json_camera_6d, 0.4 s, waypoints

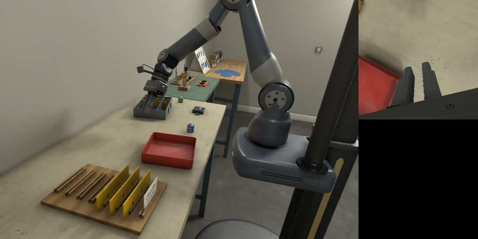R -135 -40 926, -40 91 -7, -52 -17 84, 15. Base. Camera 421, 8 -93 -37
{"arm": {"position": [-0.135, -0.040, 0.926], "rotation": [-0.755, -0.370, -0.542, -0.520, -0.167, 0.838], "gripper": 0.015}, "base": [0.000, 0.000, 0.000]}

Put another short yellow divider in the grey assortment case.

{"arm": {"position": [-0.141, 0.015, 0.789], "rotation": [-0.633, -0.047, -0.773, -0.767, -0.100, 0.634], "gripper": 0.015}, "base": [0.000, 0.000, 0.000]}
